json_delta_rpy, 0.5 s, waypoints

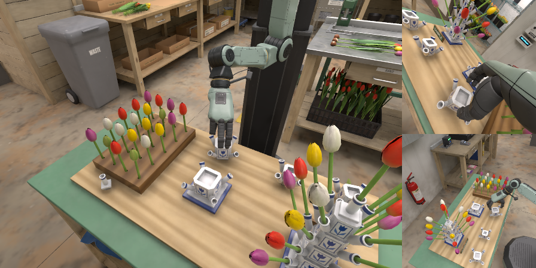R 467 -62 918, 0 0 -100, 94 34 0, 75, tips 20 9 149, 30 103 150, 8 103 150, -13 48 80. Camera 1029 113 1431, -68 -32 -66, -41 91 -2

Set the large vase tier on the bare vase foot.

{"arm": {"position": {"x": 1.4, "y": -0.4, "z": -30.8}, "grip": 0.60, "thumb": {"thumb_x": 0.0, "thumb_y": 3.1, "thumb_z": 0.0}, "index": {"index_x": 0.0, "index_y": -1.6, "index_z": 0.0}, "middle": {"middle_x": 0.0, "middle_y": -2.2, "middle_z": 0.0}, "ring": {"ring_x": -0.5, "ring_y": 0.0, "ring_z": 0.1}}}
